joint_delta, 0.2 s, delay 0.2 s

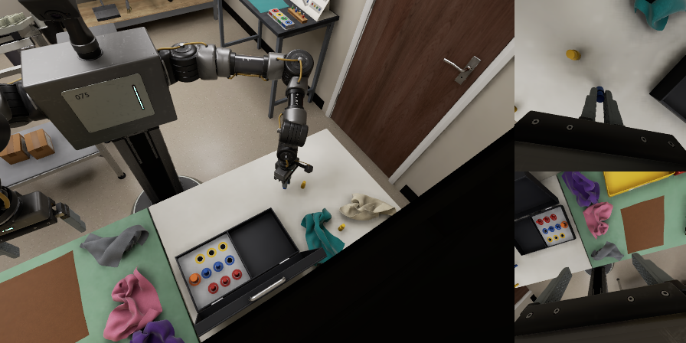R joints 143 8 -132 79 -73 57 149, 547 -175 1303, 0 0 -100, 0 -100 0, 110. L joints 92 67 -113 105 -65 -12 154, 456 492 899, 12 6 -99, 46 -89 0, 13. Torso joints 790. Base. Camera 880 98 1835, -47 28 -84, 45 89 5

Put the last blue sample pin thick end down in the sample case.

R499499498497500501498500 L565472542527405543543497 B500500500
